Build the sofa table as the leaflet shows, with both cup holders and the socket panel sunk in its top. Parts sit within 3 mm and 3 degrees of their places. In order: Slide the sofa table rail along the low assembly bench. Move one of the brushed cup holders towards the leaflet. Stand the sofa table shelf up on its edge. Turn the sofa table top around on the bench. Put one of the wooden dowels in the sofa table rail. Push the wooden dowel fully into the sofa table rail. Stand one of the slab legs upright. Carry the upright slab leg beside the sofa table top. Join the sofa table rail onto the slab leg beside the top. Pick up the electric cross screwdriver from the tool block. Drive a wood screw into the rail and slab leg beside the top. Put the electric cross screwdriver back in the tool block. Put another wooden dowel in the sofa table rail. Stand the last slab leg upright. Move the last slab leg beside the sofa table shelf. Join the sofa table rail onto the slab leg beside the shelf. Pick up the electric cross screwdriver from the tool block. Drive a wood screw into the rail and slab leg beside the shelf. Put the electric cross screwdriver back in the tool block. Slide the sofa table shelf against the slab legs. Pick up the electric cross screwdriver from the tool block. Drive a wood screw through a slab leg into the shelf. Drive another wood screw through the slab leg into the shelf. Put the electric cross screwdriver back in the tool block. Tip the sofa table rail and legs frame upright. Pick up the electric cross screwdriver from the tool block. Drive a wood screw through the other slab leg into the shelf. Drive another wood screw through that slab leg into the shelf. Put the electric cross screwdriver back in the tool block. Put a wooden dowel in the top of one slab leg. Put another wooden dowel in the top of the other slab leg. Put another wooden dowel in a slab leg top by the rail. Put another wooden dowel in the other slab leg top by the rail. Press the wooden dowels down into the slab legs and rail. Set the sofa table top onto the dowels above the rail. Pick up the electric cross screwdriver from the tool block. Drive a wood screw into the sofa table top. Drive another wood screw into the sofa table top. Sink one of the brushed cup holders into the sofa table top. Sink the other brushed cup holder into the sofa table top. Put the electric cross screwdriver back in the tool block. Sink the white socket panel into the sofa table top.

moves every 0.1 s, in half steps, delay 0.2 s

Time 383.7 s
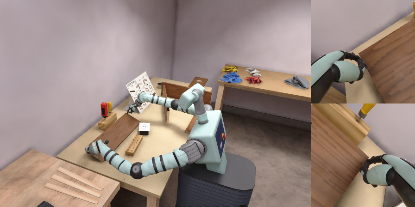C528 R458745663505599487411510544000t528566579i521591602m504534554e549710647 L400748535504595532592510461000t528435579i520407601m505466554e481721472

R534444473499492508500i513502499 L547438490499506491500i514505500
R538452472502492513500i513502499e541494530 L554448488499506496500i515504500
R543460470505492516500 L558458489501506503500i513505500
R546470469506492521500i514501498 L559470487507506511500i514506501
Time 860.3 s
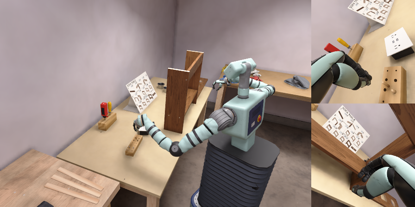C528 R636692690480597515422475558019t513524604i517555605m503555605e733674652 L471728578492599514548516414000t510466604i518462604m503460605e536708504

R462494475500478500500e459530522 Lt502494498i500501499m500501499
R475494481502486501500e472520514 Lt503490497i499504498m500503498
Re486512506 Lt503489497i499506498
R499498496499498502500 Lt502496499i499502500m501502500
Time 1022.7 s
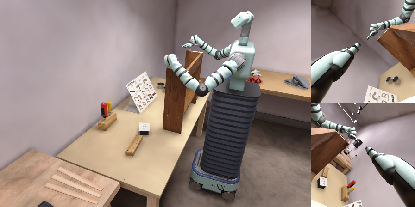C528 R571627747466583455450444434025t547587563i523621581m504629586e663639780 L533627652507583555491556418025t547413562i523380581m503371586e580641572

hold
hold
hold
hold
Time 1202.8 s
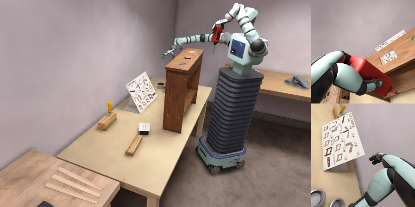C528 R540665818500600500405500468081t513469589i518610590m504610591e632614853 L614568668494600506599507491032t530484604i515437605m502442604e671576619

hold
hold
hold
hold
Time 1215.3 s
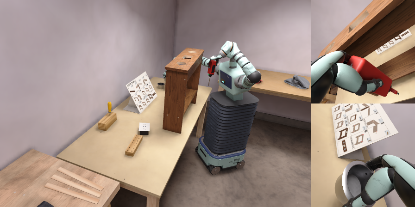C528 R541717818499600500405499468081t513489603i518588604m503578605e630673857 L615632668494600506599507491032t530484604i515437605m503442604e678629611

R502450501e497462495 L503450499e508456507
R503456499e499470496 L503456499e507460504
R503456499t500515503i499487503e499470496 L503456499e509458505
R503456499e499468496 L504456499501500503500e509460505
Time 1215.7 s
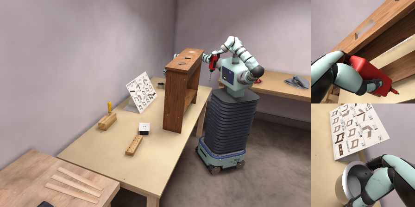C528 R541706819499600500405499468081t512489603i518590604m503578606e630664857 L616622668493600506599507491032t530484604i515437605m503442604e680619613

R504460499e499472496 L504460499e507462504
R504458501e499472496 L503460499500500500500e504460506
R502460501e499470496 L503460499e504460506
R503462499e497470495 L503460499e505462504
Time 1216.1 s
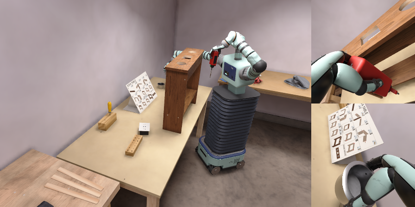C528 R541698818499600500405499467081t512489603i518588604m503578606e631657856 L616613668492600506599508491032t530484604i515437605m503442604e683610614

R503460499e499470496 L503460499e505462504
R503460499t501515503i498490503e499470496 L503460499e505462504
R503460499e497470495 L504460499e503462503
R503458499e499468496 L504458499e503460505
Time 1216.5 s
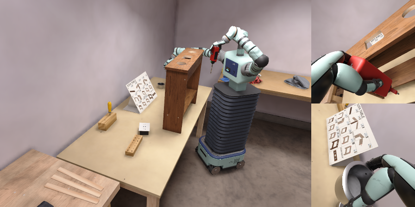C528 R541689819499600500405499468081t512489603i518588604m503578606e631650855 L615605668493600506599508491032t530484604i515437605m503442604e684601615

R503458499e499466496 L503458499e503460505
R504460499t500514503i499486503e499468496 L503460499e503462503
R503458499e499466496 L503458497e503460503
R503460499e497466495 L503458497e503460503
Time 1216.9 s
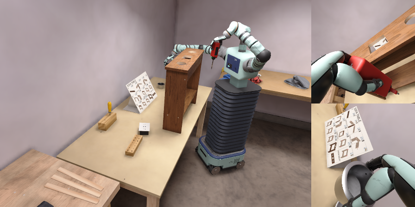C528 R541681818499600500405499468081t513489603i517590604m503578606e631642855 L615596668493600506599508491032t530484604i515437605m503442604e685592616

R503460499t499514503i499490503e499466496 L503458499e501460504
R503458499e497464495 L503458499e501460504
R503458499e497464495 L503458499e501460503
R503458499e499464496 L503458499e501458503
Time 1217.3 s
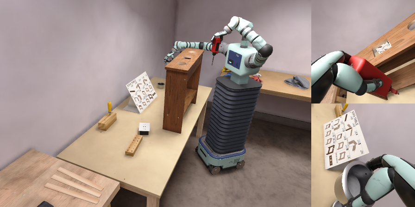C528 R541673818499600500405499468081t513489603i517588604m503578606e631634854 L615588668493600506599508491032t530484604i515437605m503442604e686583617

R504456499e499460496 L503456499e501456503
R504454499e497458495 L503454499e501456504
R503458499e497462495 L503458499e499460502
R503462499e497462495 L503462499501500498500e500460500
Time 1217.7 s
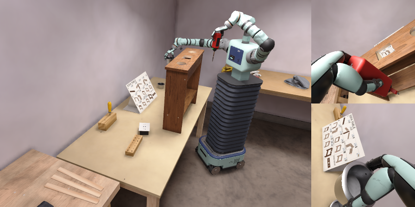C528 R541664818499600500405499467081t513488603i517590604m503577606e631625853 L615579668493600506599508491032t530484604i515437605m503442604e687574617

R502466501500500500500e497462495 L503466499e503460499
R502474501e497472497 L503472499e503470499
R504484499e499484497 L505482497e500484500
R504490499t498514503i500488503m501493500 L505490497e500496500
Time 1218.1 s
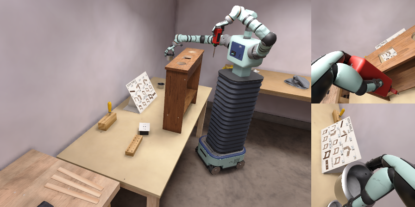C528 R541656818499600500405499468081t513488603i517590604m503577606e631616853 L614571668494600506599507491032t530484604i515437605m503442604e687564617

R503492499500500500500
hold
hold
hold
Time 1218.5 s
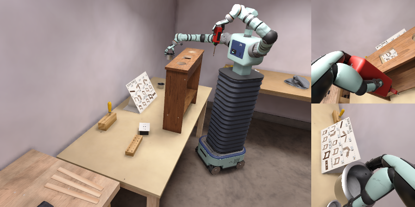C528 R541654818500600500405500467081t512488603i517588604m504578606e631614853 L614570668494600506599507491032t530484604i515437605m503442604e688562617

R505482497
R508470494
R509454490500498500500
R509436486
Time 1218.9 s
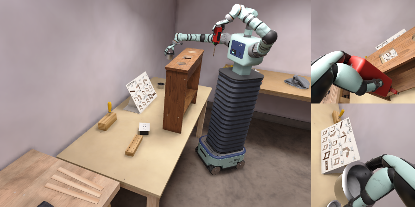C528 R541652818500600500405500467081t512488602i518588604m504578606e631614853 L614569668494600506599507491032t530484604i515437605m503442604e688562617

R512418483500496500500
R514406477498496499500t501514503i498490502
R517400474499496497500
R521402469
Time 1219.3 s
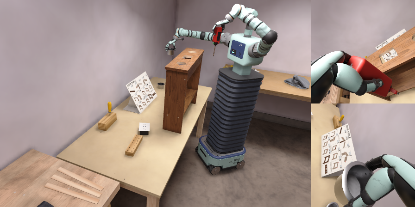C528 R543638815500600500406500465081t512488602i518588604m504578606e631608853 L614569668494600506599507491032t530484604i515437605m503442604e688562617

R524406459498496499500
R528414452498494499500
R535420444500494500500
R538426435498494499500
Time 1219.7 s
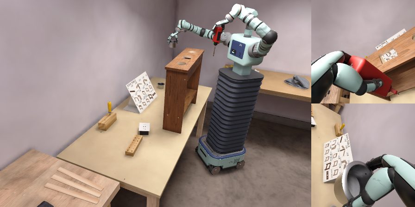C528 R547618807501600499407500463081t513489603i517587604m504578606e628599851 L614569668494600506599507491032t530484604i515437605m503442604e688562617

R540432429498494499500
R542438428498494499500
R544446424498494499500
R547458421498494499500
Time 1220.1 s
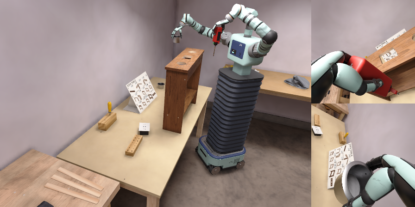C528 R555603792501600499409500459081t513489603i517587604m504578606e625592848 L614569668494600506599507491032t530484604i515437605m503442604e688562617

R548470417498494499500
R549480415499494497500
R551488414499494497500
R552494412498494499500
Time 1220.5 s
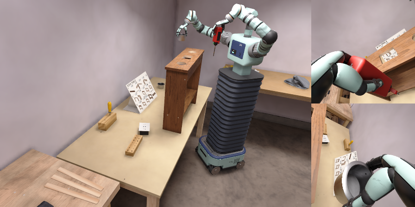C528 R564595774501600498411500455081t513489603i517587604m504578606e620587841 L614569668494600506599507491032t530484604i515437605m503442604e688562617

R549498413t499514503i500491503m500492500
R547502419498496499500e469498452
R542508428498496499500
R538514435498496499500
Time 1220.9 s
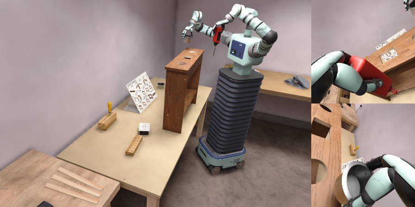C528 R575595754502600498412501452081t513489603i517589604m503578606e613584832 L614569668494600506599507491032t530484604i515437605m503442604e688562617

R532520445
R526524458
R521528469
R516528478
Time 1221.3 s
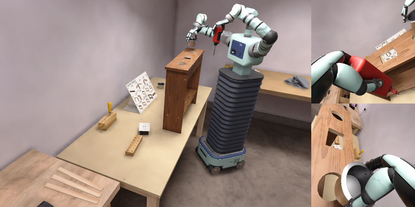C528 R582599740503600498413501450081t513488603i517589604m503577606e608584823 L614569667494600506599507491032t530484604i515437605m503442604e688562617

R510526489
R507520498498500499500
R506512500
R504506501
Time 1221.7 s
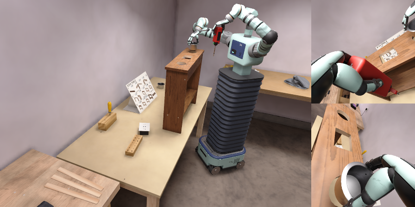C528 R585606736503600497413501450081t513488603i517589604m503577606e606586819 L615569667494600506599507491032t530484604i515437605m503442604e688562617

R501502503
hold
hold
hold
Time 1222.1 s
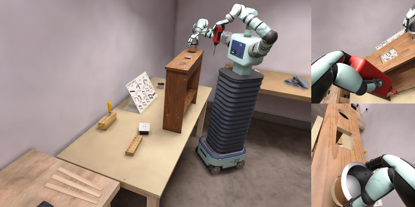C528 R585608736503600497413501450081t513488603i517589604m503577606e606588820 L615569667494600506599507491032t530484604i515437605m503442604e688562617

hold
hold
R503498503
hold
R503496503
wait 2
R504502501497500501500
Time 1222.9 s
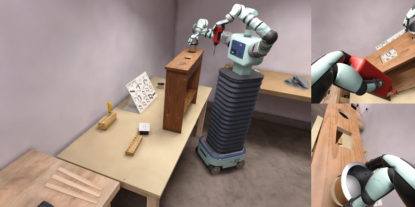C528 R585608736503600497413501450081t513488603i517589604m503577606e606588820 L615569667494600506599507491032t530484604i515437605m503442604e688562617

R501506503496500501500
R501506503494500500500
R501506503494500500500
hold
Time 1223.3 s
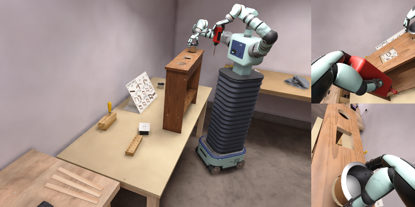C528 R585609736503600495413500450081t513488603i517589604m503577606e606589821 L615569667494600506599507491032t530484604i515437605m503442604e688562617

hold
hold
R504500501
R504502501497500501500
R502504501
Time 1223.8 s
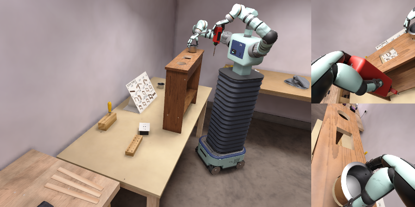C528 R585610736503600492413499450081t513488603i517589604m503577606e607591822 L614569668494600506599507491032t530484604i515437605m503442604e688562617

R502504501i499488503
R504504501
R504504501
R504504501
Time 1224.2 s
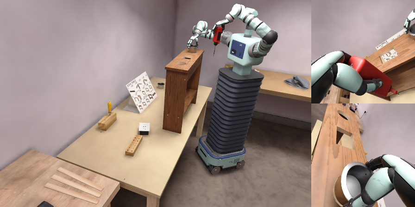C528 R584612736502600491413498450081t513488603i517589604m503577606e607592823 L615569667494600506599507491032t530484604i515437605m503442604e688562617

R504504501
R504504501e497512495
R502502501
R502500501
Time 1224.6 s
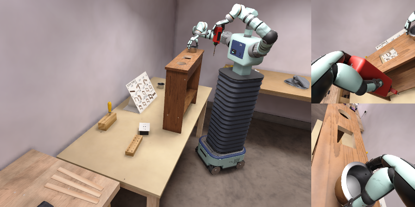C528 R585613736502600491413498450081t513488603i517588604m503577606e607593823 L615569667494600506599507491032t530484604i515437605m503442604e688562617

hold
hold
hold
hold
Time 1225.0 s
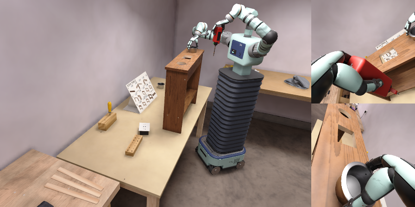C528 R585614736502600491413498450081t513488603i517588604m503577606e606594822 L614569667494600506599507491032t530484604i515437605m503442604e688562617

hold
R503498503502500501500
R503500503
R501504503501500503500
R502508501
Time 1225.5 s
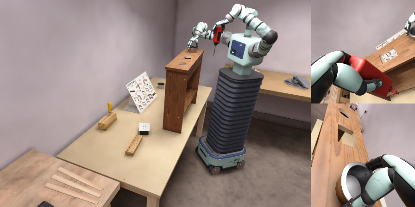C528 R585614736502600492413498450081t513488603i517588604m503577606e606594822 L615569667494600506599507491032t530484604i515437605m503442604e688562617

R504510501
R504512501
R504510501
R504506501
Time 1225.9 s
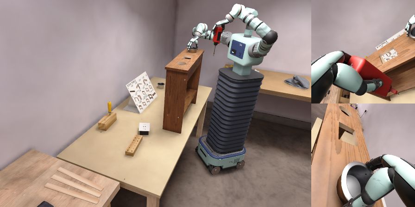C528 R584617736501600493413497450081t513488603i517588604m503577606e606596823 L615569667494600506599507491032t530484604i515437605m503442604e688562617

hold
hold
hold
Rt499507502i499495502m501496500
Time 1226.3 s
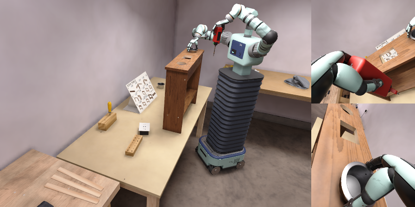C528 R585619736501600493414497450081t513488603i517588604m503577606e606597823 L615569667494600506599507491032t530484604i515437605m503442604e688562617

Rt499500500i500499500m500499500
Rt500499500i500501500m500501500
Rt500499500i500501500m500502500
Rt501499500i500502499m500503500
Rt500498499i500502499m500503500
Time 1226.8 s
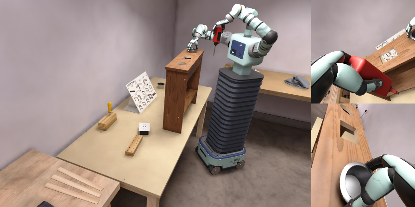C528 R585619736501600493414497450081t512486602i517589604m503578606e606597823 L615569667494600506599507491032t530484604i515437605m503442604e688562617

Rt500496497i500507496m500514497
Rt500493495i500513492m500521492
Rt498495497i500512493m500520492
Ri501506495m500509495
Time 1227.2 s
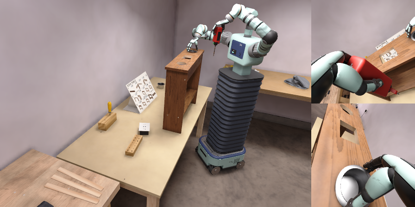C528 R585619736501600493414497450081t513483601i517590604m503584606e606597823 L614569667494600506599507491032t530484604i515437605m503442604e688562617

Rt499500500i501503497m500501499
R501498503i500500499
Rt502500499
Rm500499500
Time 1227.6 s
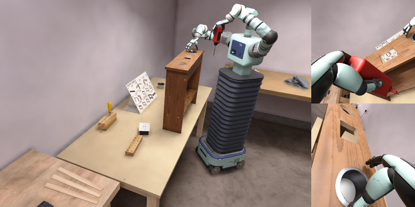C528 R585619736501600493414497450081t511479598i518599599m503601599e606597823 L615569667494600506599507491032t530484604i515437605m503442604e688562617

hold
hold
R504486501
R504474501
R506460502
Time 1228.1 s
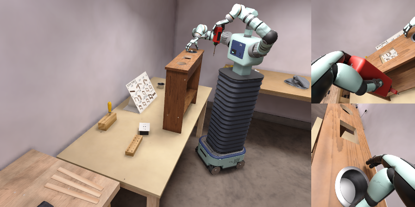C528 R584619736501600493414497450081t513479598i517599599m503600599e606597823 L615569667494600506599507491032t530484604i515437605m503442604e688562617

R511446504
R529436509
R544434514
R544446514
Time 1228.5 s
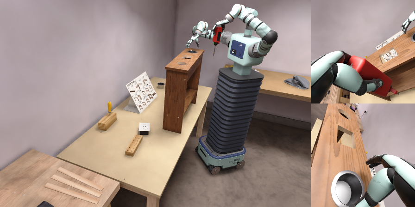C528 R585611736501600493414497450081t513479598i517599599m503600599e607591822 L614569667494600506599507491032t530484604i515437605m503442604e688562617

R534462511
R518478508
R507492504
R502498501
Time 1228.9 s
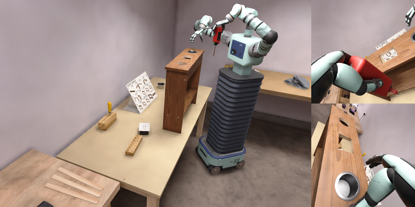C528 R594599739501600492413497450081t513479598i517599599m503600599e609581824 L615569667494600506599507491032t530484604i515437605m503442604e688562617

hold
hold
hold
hold
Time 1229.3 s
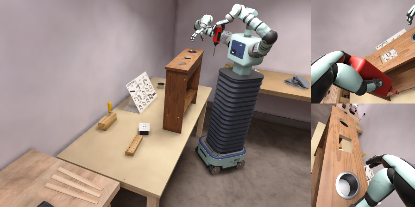C528 R594599739501600493413497450081t513479598i517599599m503600599e610581824 L614569667494600506599507491032t530484604i515437605m503442604e688562617

R506496502
hold
hold
hold
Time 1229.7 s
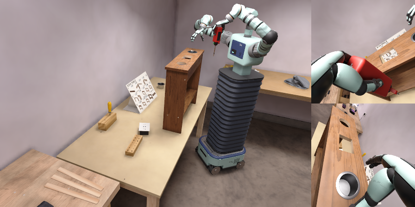C528 R594599739501600493414497450081t513479598i517599599m503600599e610581824 L615569667494600506599507491032t530484604i515437605m503442604e688562617

R498500512t500498499i500502498m500502499
R492500525502500501500e505512516
R486500544502502501500e513516532
R478502560500506500500e524516548
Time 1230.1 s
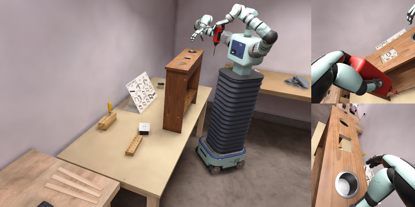C528 R594599740501600493414497450081t513478597i517600598m503601599e610581825 L614569667494600506599507491032t530484604i515437605m503442604e688562617

R470504579500506500500e536516558
R464506591503506499500e544516565
R462506597503508499500e551514565
R462506599502508501500
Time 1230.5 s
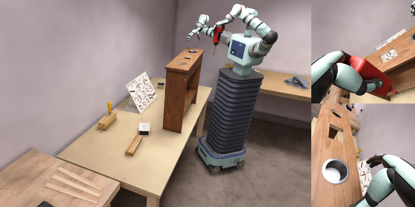C528 R587600755501600493412498453081t513478597i517601597m503602598e616585836 L615569667494600506599507491032t530484604i515437605m503442604e688562617

R462506597504508501500
R461508595504508501500
R460514592502508501500
R458522590502508501500
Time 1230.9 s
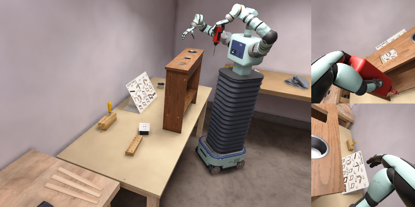C528 R579602774501600494410499457081t513478597i517601597m503602598e628586850 L614569668494600506599507491032t530484604i515437605m503442604e688562617

R456532585504508501500
R453540579504510501500
R451548574502510501500
R449552572502510501500
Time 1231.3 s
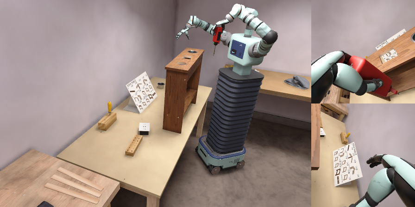C528 R568609797501600496407499463081t513478597i517601597m503602598e639585857 L615569668494600506599507491032t530484604i515437605m503442604e688562617

R450554570504510501500
R451556568504510501500
R453558567504510501500
R454560565502510501500
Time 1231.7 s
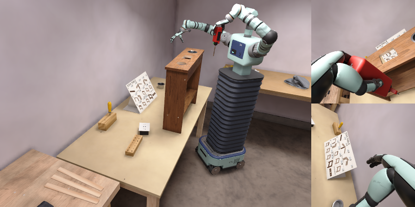C528 R556621813501600497405500470081t513478597i517601597m503602598e641588858 L614569668494600506599507491032t530484604i515437605m503442604e688562617

R456566559502508501500
R458572552504508501500
R461580544504508501500
R465586537501506503500
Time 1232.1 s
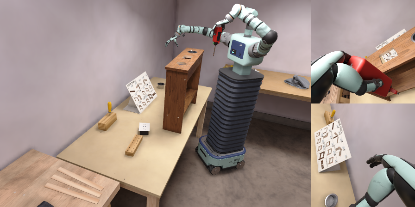C528 R545636828501600499403501477081t513478597i517601597m503602598e637596858 L614569668494600506599507491032t530484604i515437605m503442604e688562617

R467588531501506503500
R470586528502506501500
R474574523502506501500
R480560517
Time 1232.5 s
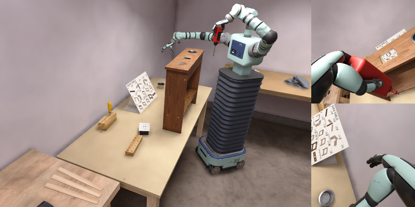C528 R537656837501600500402501481081t513478597i517601597m503602598e632608854 L614569668494600506599507491032t530484604i515437605m503442604e688562617

R486542510
R492526504502502501500
R498510499
R501500496
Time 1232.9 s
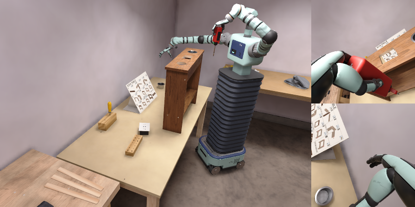C528 R532668842501600500401501483081t513478597i517601597m503602598e628617849 L614569668494600506599507491032t530484604i515437605m503442604e688562617

hold
hold
hold
hold
R501494496
